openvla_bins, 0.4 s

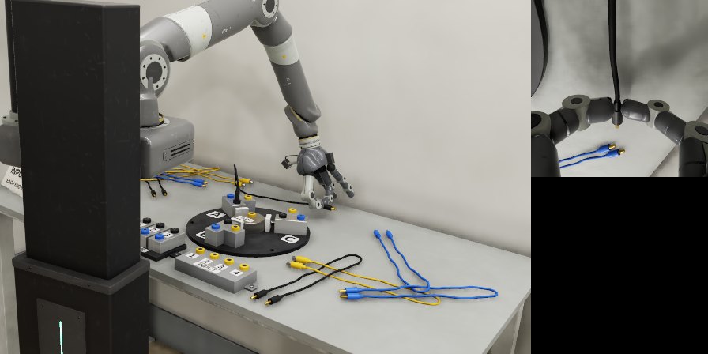R 165 84 1797, 22 97 14, 57 -24 78, 6, tips 0 -17 158, 30 116 164, 0 12 160, -30 116 164. Base. Camera 636, 6 -95 -30

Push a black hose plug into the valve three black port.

116 80 60 126 101 137 0 128 130 127 128 124 131 128 125 127 128 126 129 128 128 128
